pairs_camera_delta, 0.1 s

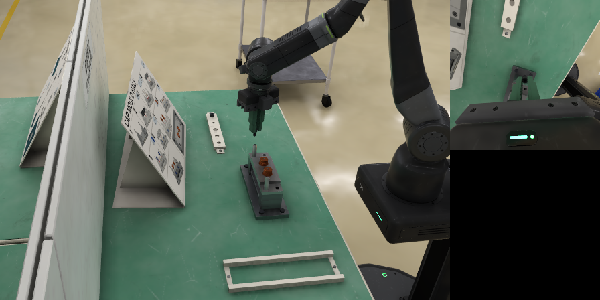R 88 -67 1494, -4 82 56, 84 -27 46, 11. Base. Camera 917, 4 -83 -56

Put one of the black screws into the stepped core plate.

position x=+22 y=+21 z=-32 rotation rx=+0.0 ry=+0.8 rz=+0.5 grip=-11 | base forward=+0 left=+0 turn_left=+0.0
